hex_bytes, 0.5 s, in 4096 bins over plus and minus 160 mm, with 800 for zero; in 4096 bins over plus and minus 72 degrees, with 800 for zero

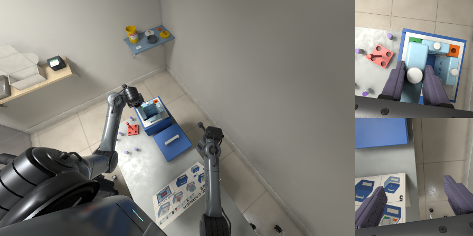R 166 781 190, -2 100 3, 78 -1 63, 94. L -267 725 444, -18 93 33, 88 0 48, 32. Base. Camera 1073, 0 91 42, 100 0 0

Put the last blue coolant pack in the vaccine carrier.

80080080080080080000072E814A03800800800FEB800800800
